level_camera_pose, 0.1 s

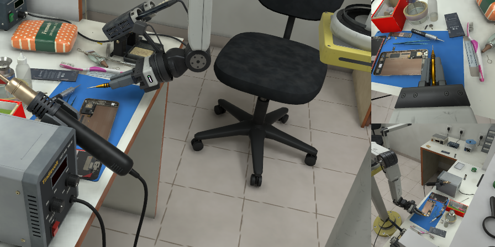R -97 535 858, -90 43 -2, -1 2 100, 9. Camera 581, 6 59 80, 99 -11 0
R476634465410543498499502600009

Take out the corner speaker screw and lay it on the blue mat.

R475631463417556503505503600000
